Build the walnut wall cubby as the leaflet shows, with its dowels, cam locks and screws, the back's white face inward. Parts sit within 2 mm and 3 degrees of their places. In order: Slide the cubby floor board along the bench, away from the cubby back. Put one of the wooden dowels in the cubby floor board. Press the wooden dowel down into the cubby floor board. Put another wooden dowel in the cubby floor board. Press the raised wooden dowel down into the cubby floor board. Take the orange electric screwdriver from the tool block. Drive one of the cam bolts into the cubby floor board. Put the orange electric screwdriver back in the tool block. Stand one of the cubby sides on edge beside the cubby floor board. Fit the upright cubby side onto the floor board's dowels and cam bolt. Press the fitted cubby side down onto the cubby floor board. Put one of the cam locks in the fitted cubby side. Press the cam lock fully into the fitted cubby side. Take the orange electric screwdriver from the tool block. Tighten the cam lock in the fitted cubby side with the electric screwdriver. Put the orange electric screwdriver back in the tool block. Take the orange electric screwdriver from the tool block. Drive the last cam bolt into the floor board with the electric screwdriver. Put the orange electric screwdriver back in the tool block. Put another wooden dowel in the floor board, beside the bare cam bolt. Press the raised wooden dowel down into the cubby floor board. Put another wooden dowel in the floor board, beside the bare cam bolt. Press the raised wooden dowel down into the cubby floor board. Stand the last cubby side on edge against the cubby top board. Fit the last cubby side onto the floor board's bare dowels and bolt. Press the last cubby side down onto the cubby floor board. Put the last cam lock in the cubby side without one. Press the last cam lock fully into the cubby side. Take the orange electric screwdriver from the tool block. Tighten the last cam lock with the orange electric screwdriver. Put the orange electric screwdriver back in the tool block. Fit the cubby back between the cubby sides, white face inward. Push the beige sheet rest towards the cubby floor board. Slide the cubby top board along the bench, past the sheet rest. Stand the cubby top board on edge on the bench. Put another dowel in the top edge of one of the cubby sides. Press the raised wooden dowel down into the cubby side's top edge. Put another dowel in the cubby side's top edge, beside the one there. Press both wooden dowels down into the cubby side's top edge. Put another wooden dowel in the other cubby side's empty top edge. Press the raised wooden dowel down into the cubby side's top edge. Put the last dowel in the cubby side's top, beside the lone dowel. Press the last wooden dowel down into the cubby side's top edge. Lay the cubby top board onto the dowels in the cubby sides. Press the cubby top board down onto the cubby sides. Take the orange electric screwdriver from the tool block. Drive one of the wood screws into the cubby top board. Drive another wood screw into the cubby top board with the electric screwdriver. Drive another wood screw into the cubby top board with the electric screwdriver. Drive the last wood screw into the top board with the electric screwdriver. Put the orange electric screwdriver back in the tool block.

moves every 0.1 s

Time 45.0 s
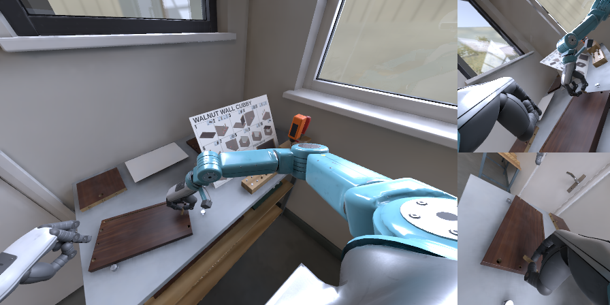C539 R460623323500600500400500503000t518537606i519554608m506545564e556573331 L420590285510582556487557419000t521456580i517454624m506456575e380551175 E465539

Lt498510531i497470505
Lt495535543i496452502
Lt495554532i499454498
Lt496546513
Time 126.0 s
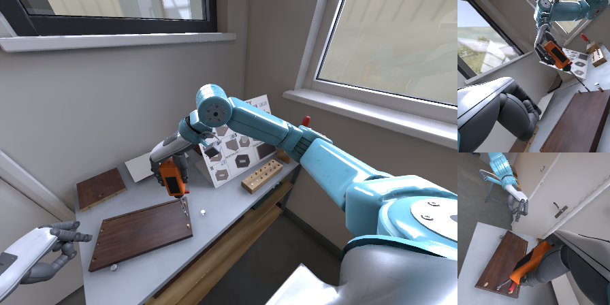C540 R463577317493600494401493492037t512517628i521569629m503569631e553563335 L420591285510582556486557419000t521456580i517452625m506457574e381555174 E465539

hold
hold
hold
R501499501
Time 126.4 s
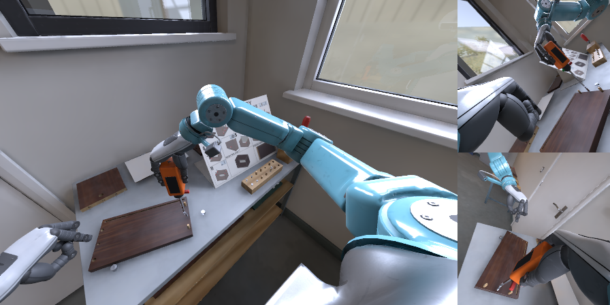C540 R463577317493600494401492492037t512517628i521569629m503569631e554563335 L420591285510582556486557419000t521456580i517452625m506457574e381555174 E465539

R501499502
R501499502
hold
hold
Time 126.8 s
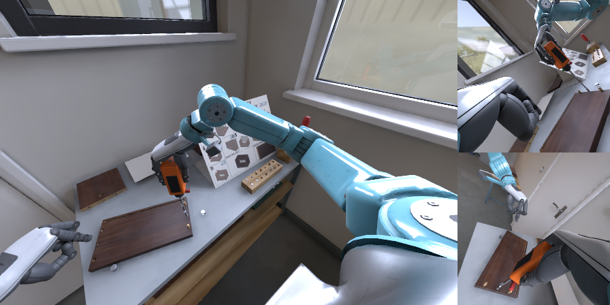C540 R463577318493600494401492492037t512517628i521569629m503569631e554563335 L420591285510582556486557419000t521456580i517452625m506457574e381555174 E465539

hold
hold
hold
hold
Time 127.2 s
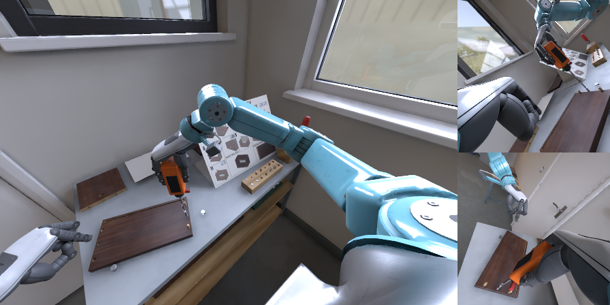C540 R463577318493600494401492492037t512517628i521569629m503569631e554563335 L420591285510582556486557419000t521456580i517452625m506457574e381555174 E465539

R500499501
R501499501
R501499501
hold
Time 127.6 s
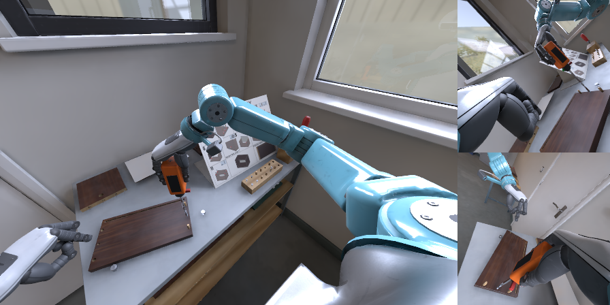C540 R463577318493600494401492492037t512517628i521569629m503569631e554563335 L420591285510582556486557419000t521456580i517452625m506457574e381555174 E465539

hold
hold
hold
hold
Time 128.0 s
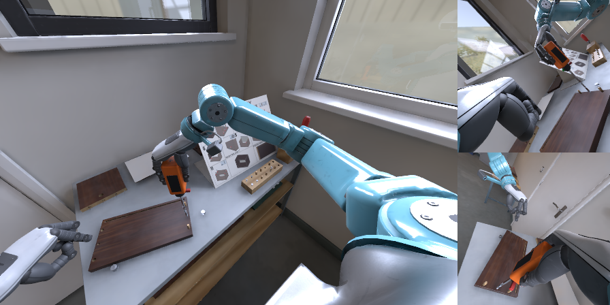C539 R463577318493600494401492492037t512517628i521569629m503569631e554563335 L420591285510582556486557419000t521456580i517452625m506457574e381555174 E465539

hold
hold
R500500500
hold
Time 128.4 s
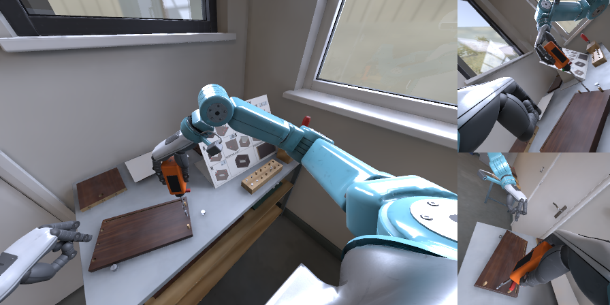C539 R463577318493600494401492492037t512517628i521569629m503569631e554563335 L420591285510582556486557419000t521456580i517452625m506457574e381555174 E465539

R500501500
hold
hold
R501502500
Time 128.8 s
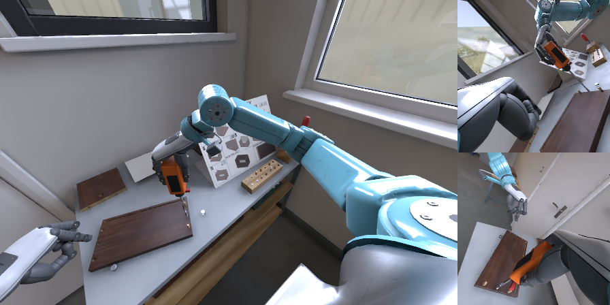C539 R463577318493600494401492492037t512517628i521569629m503569631e554563335 L420591285509582556486557419000t521456580i517452625m506457574e381555174 E465539

hold
hold
R500503500
hold
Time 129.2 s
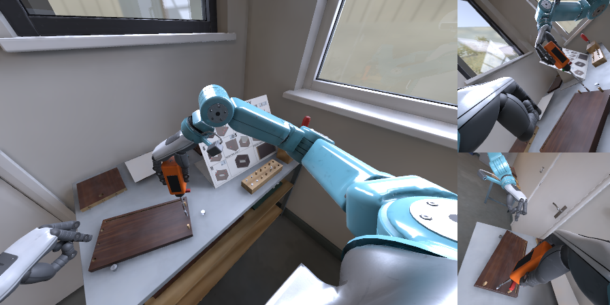C539 R463578318492600494401492492037t512517628i521569629m503569631e555564335 L420591285510582556486557419000t521456580i517452625m506457574e381555174 E465539

hold
hold
hold
hold
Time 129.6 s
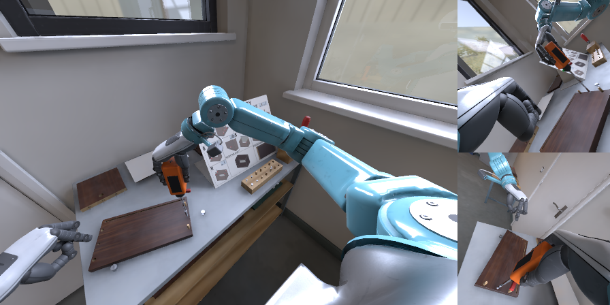C539 R464578318493600494401492492037t511517628i522569629m503569631e555564335 L420591285510582556486557419000t521456580i517452625m506457574e381555174 E465539

hold
hold
hold
R500502500
hold
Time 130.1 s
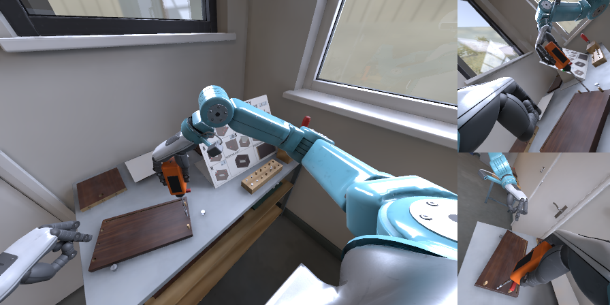C539 R463578318493600494401492492037t511517628i522569629m503569631e555564335 L420591285510582556486557419000t521456580i517452625m506457574e381555174 E465539

R500503501
hold
hold
R500504500
hold
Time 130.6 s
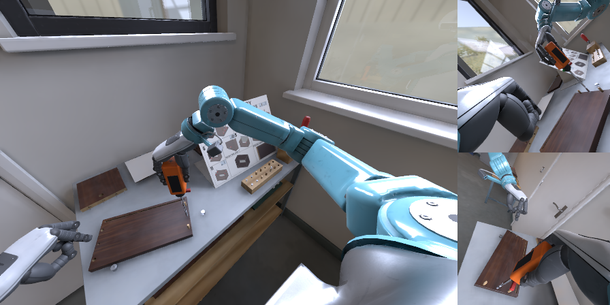C539 R463578318492600494401492492037t511517628i522569629m503569631e555564335 L420591285509582556486557419000t521456580i517452625m506457574e381555174 E465539

hold
hold
hold
hold
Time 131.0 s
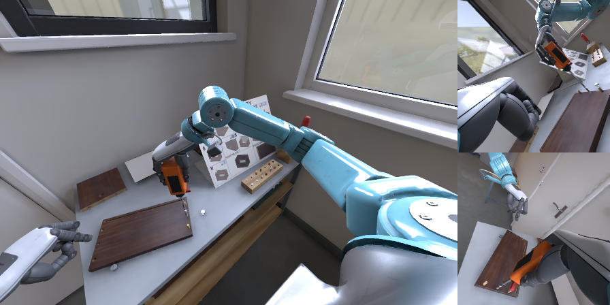C539 R463578318492600494401492492037t511517628i522569629m503569631e555564335 L420591285510582556486557419000t521456580i517452625m506457574e381555174 E465539

R500504500
hold
hold
hold
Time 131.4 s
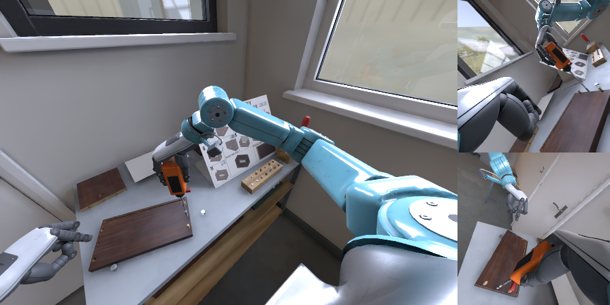C539 R463578318492600494401492492037t511517628i522568629m503569631e555564335 L420591285510582556486557419000t521456580i517452625m506457574e381555174 E465539

hold
hold
hold
R500504501
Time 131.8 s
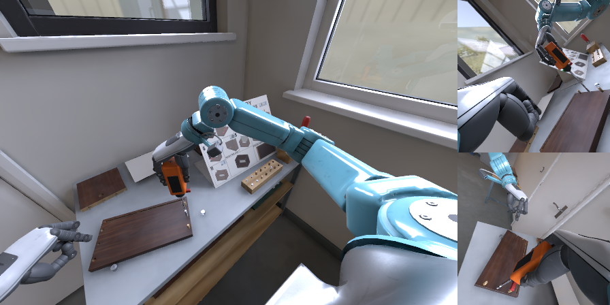C539 R463578318493600494401492492037t511517627i522568629m503569631e554564335 L420591285510582556486557419000t521456580i517452625m506457574e381555174 E465539

hold
hold
R500504500
hold
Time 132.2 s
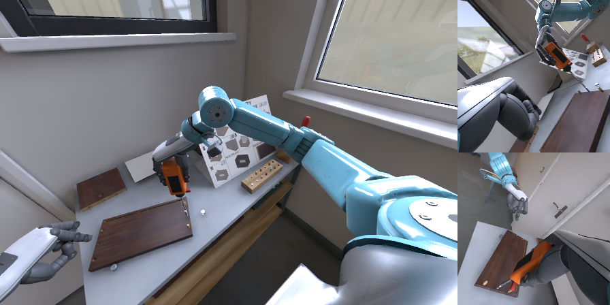C539 R463578318492600494401492492037t511517627i522568629m503569631e555564335 L420591285509582556486557419000t521456580i517452625m506457574e381555174 E465539

hold
hold
hold
hold
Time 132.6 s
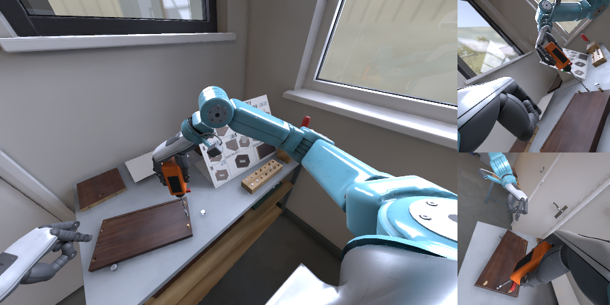C539 R463578318493600494401492492037t511517627i522568629m503569631e555564335 L420591285510582556486557419000t521456580i517452625m506457574e381555174 E465539

hold
hold
hold
hold
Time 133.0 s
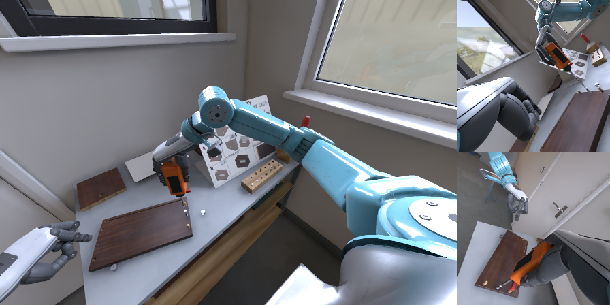C539 R463578318493600494401492492037t511517627i522568629m503569631e555564335 L420591285509582556486557419000t521456580i517452625m506457574e381555174 E465539

hold
hold
hold
hold
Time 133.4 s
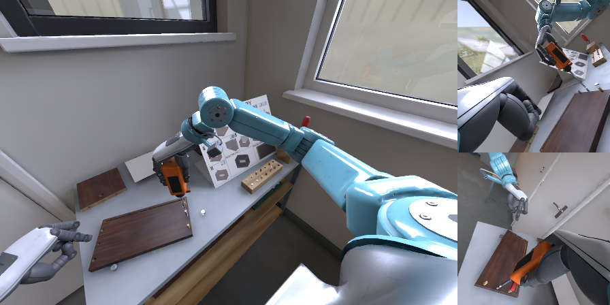C539 R463578318493600494401492492037t511517627i522568629m503569631e555564335 L420591285510582556486557419000t521456580i517452625m506457574e381555174 E465539

hold
hold
hold
hold
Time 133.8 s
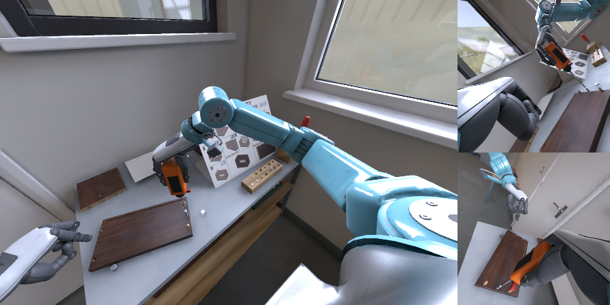C539 R463578318493600494401492492037t511517627i522568629m503569631e555564335 L420591285510582556486557419000t521456580i517452625m506457574e381555174 E465539

hold
hold
hold
hold
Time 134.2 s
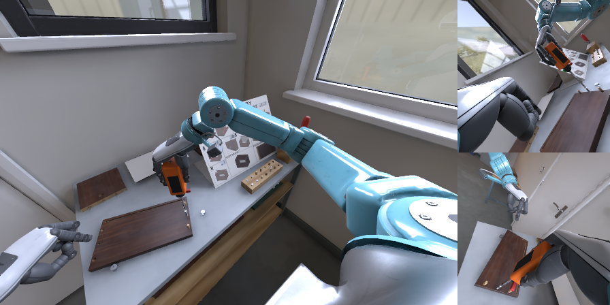C539 R463578318493600494401492492037t511517627i522568629m503569631e555564335 L420591285510582556486557419000t521456580i517452625m506457574e381555174 E465539

hold
hold
hold
hold
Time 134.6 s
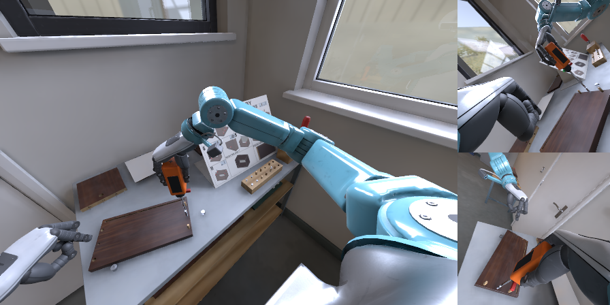C539 R463578318493600494401492492037t511517627i522568629m503569631e555564335 L420591285510582556486557419000t521456580i517452625m506457574e381555174 E465539

hold
hold
hold
hold
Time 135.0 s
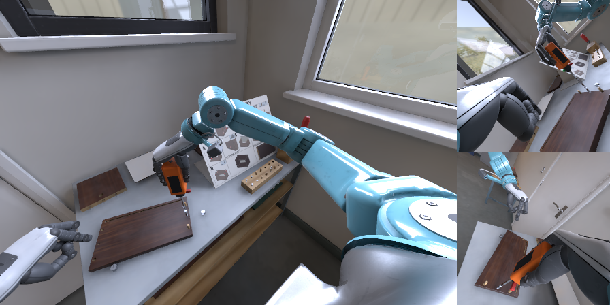C539 R463578318493600494401492492037t511517627i522568629m503569631e555564335 L420591285510582556486557419000t521456580i517452625m506457574e381555174 E465539

hold
hold
hold
hold
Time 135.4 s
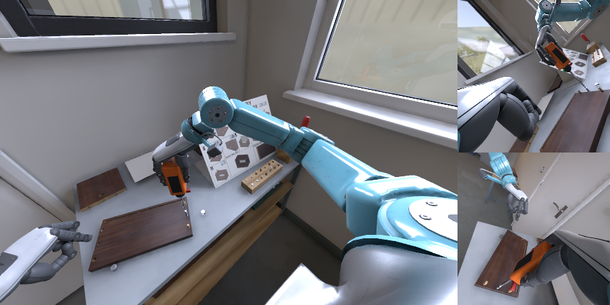C539 R463578318493600494401492492037t511517627i522568629m503569631e555564335 L420591285509582556486557419000t521456580i517452625m506457574e381555174 E465539

hold
hold
hold
hold
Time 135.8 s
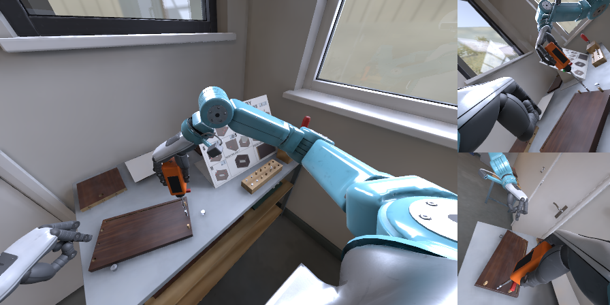C539 R463578318493600494401492492037t511517627i522568629m503569631e555564335 L420591285510582556486557419000t521456580i517452625m506457574e381555174 E465539

hold
hold
R500504500
hold
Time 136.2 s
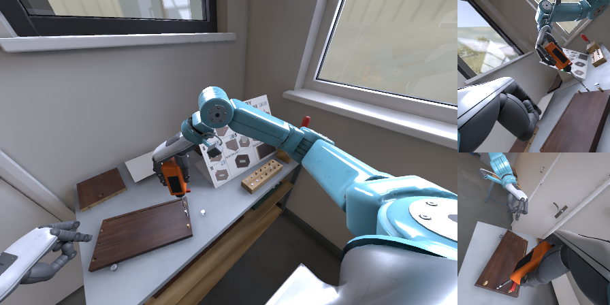C539 R463578318493600494401492492037t511517627i522568629m503570631e555564335 L420591285509582556486557419000t521456580i517452625m506457574e381555174 E465539

R500505501
hold
hold
hold
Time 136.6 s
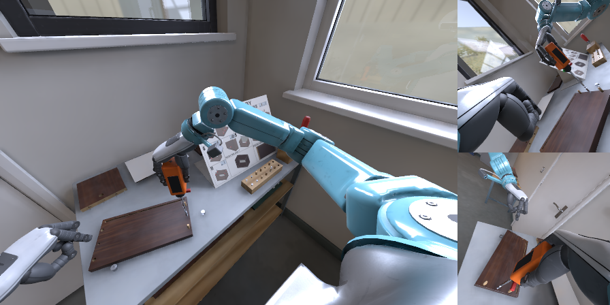C539 R463578318492600494401492492037t510517627i522568629m503569631e555564335 L420591285509582556486557419000t521456580i517452625m506457574e381555174 E465539

R500506500
hold
hold
hold
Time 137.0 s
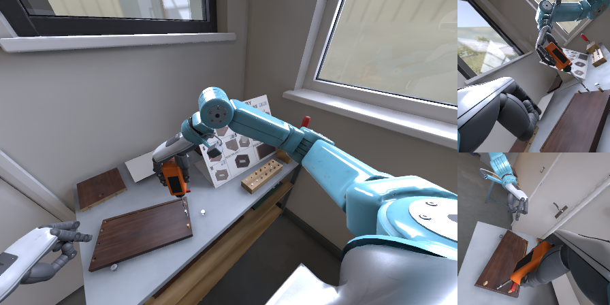C539 R463579318492600494401492492037t510517627i522568629m503570631e555564335 L420591285509582556486557419000t521456580i517452625m506457574e381555174 E465539

R500506501
hold
hold
hold
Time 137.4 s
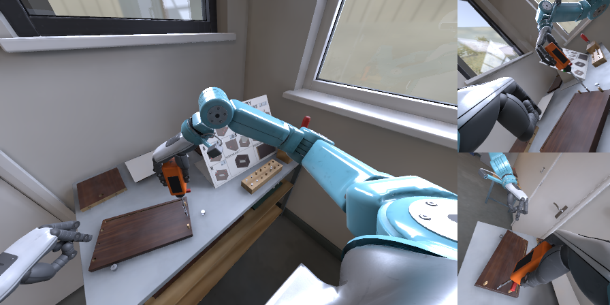C539 R463579318492600494401492492037t510517627i522568629m503570631e555564335 L420591285509582556486557419000t521456580i517452625m506457574e381555174 E465539

hold
hold
hold
hold
